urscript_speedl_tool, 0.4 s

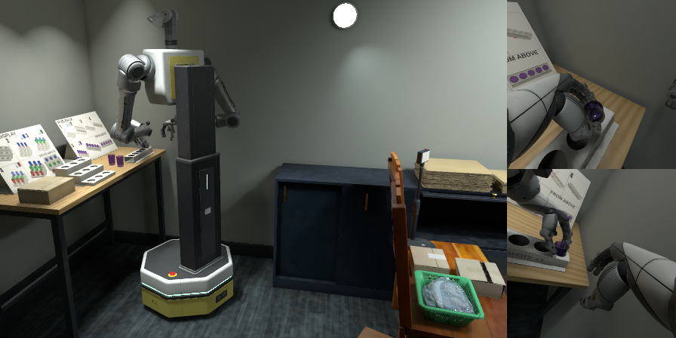R -581 555 2660, -17 98 12, -78 -21 58, 53, tips 13 16 134, 26 85 135, 7 85 135, -11 44 71. L -731 608 2634, 35 84 41, 71 4 -70, 37, tips 14 -25 133, 27 -79 136, 7 -78 134, -12 -47 60. Base. Camera 665, 0 28 96, 100 -1 0

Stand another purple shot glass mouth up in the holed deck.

speedl(in_tool([0.000, 0.000, 0.000, 0.00, 0.00, 0.00]), a=5) # right
rq_move(124) # right
set_thumb([0.000, 0.000, 0.000]) # right
set_index([0.000, 0.000, 0.000]) # right
set_middle([0.000, 0.000, 0.000]) # right
set_ring([0.000, 0.000, 0.000]) # right
speedl(in_tool([0.006, 0.008, -0.154, -0.01, 0.00, 0.02]), a=5) # left
rq_move(88) # left
set_thumb([-0.007, 0.038, 0.000]) # left
set_index([-0.004, -0.034, 0.000]) # left
set_middle([0.000, -0.038, 0.000]) # left
set_ring([0.000, 0.007, 0.025]) # left
set_base([0.000, 0.000, 0.000])
